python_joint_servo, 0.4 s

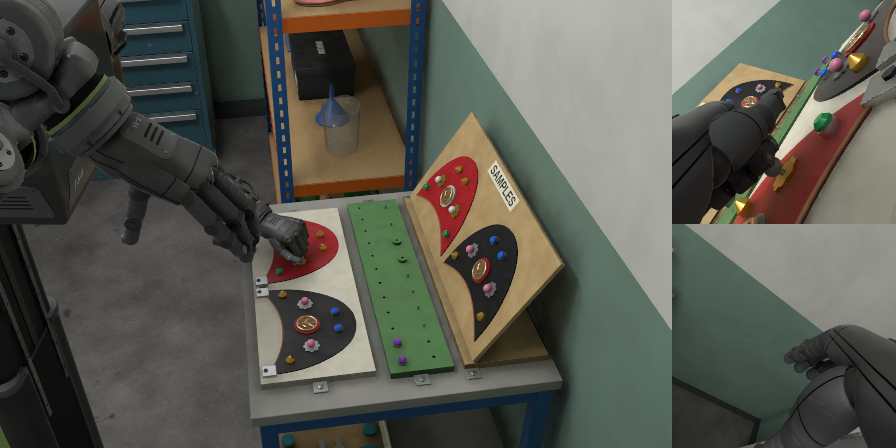R joints 37 122 -8 118 116 -70 20, 362 -390 546, 0 0 -100, 100 0 0, 81, tips 13 -10 103, 18 89 104, 3 90 105, -11 90 102, -24 88 86. L joints -25 36 -16 97 -18 11 30, 380 224 -3, 55 -16 -82, -67 51 -54, 0, tips 45 -84 66, 19 -39 48, 4 -38 45, -10 -35 40, -24 -35 38. Torso joints 905. Base. Camera 517 -872 923, -5 80 -60, 100 5 -2
right.servo_j([0.650, 2.122, -0.147, 2.054, 2.024, -1.214, 0.357])
right.gripper.move(0.081)
right.move_thumb(0.013, -0.010, 0.103)
right.move_index(0.018, 0.089, 0.104)
right.move_middle(0.003, 0.090, 0.105)
right.move_ring(-0.011, 0.090, 0.102)
right.move_little(-0.024, 0.088, 0.086)
left.servo_j([-0.430, 0.624, -0.286, 1.688, -0.307, 0.187, 0.524])
left.gripper.move(0.000)
left.move_thumb(0.045, -0.084, 0.066)
left.move_index(0.019, -0.039, 0.048)
left.move_middle(0.004, -0.038, 0.045)
left.move_ring(-0.010, -0.035, 0.040)
left.move_little(-0.024, -0.035, 0.038)
torso.move(0.905)
base.move(0.000, 0.000, 0.000)

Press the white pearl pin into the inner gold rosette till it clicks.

right.servo_j([0.635, 2.123, -0.133, 2.049, 2.025, -1.214, 0.359])
left.servo_j([-0.414, 0.603, -0.291, 1.631, -0.310, 0.223, 0.516])
left.move_index(0.020, -0.041, 0.046)
left.move_middle(0.004, -0.040, 0.043)
left.move_ring(-0.011, -0.037, 0.038)
left.move_little(-0.024, -0.036, 0.036)
torso.move(0.903)
